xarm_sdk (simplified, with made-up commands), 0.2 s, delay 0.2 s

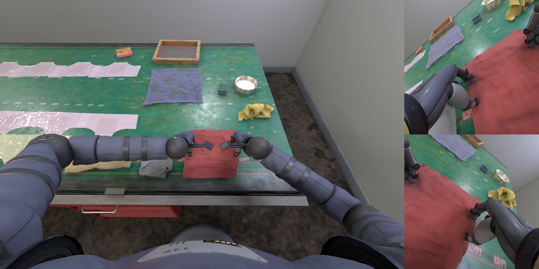R 488 -143 866, 2 8 -100, 100 0 2, 38, tips 14 20 125, 23 72 125, 6 73 126, -10 40 66, -22 39 60. L 488 50 866, 2 -8 -100, -100 0 -2, 37, tips 14 -20 124, 24 -72 126, 6 -73 126, -10 -40 66, -21 -39 59. Base. Head 0 55. Camera 120 0 1499, 57 0 -82, 0 -100 0
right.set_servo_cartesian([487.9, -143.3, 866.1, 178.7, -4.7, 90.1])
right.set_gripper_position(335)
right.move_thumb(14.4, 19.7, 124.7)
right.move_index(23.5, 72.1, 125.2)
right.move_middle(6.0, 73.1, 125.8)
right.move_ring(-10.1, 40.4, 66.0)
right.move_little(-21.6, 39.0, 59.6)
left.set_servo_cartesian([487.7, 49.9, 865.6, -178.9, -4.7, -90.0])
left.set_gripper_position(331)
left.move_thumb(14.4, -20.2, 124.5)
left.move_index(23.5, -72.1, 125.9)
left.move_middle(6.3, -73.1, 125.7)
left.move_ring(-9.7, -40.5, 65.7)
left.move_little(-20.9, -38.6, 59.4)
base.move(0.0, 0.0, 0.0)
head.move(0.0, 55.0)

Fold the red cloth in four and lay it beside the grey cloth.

right.set_servo_cartesian([488.0, -143.4, 861.0, 178.7, -4.7, 90.0])
right.set_gripper_position(51)
right.move_thumb(16.2, 43.3, 119.8)
right.move_index(22.5, 59.2, 123.3)
right.move_middle(6.2, 58.3, 122.3)
right.move_ring(-10.1, 40.4, 63.0)
right.move_little(-20.6, 39.0, 56.6)
left.set_servo_cartesian([487.6, 50.2, 861.0, -179.1, -4.7, -90.0])
left.set_gripper_position(138)
left.move_thumb(15.8, -33.9, 122.3)
left.move_index(23.5, -59.2, 123.9)
left.move_middle(6.3, -61.4, 123.8)
left.move_ring(-9.8, -40.7, 65.7)
left.move_little(-20.7, -38.6, 59.4)
